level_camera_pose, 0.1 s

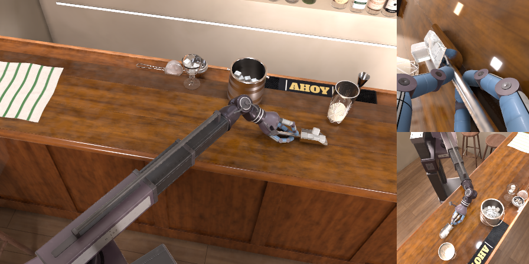R 375 1298 958, 84 52 -16, -51 85 10, 10, tips 0 -20 146, 8 4 146, -8 4 147. Camera 2383, 1 80 60, 100 -1 0
R594825489584552484449585510010t500500500i500500500m500500500

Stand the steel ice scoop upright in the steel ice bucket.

R594825489584552484449585510015t500524487i473485477m528484477
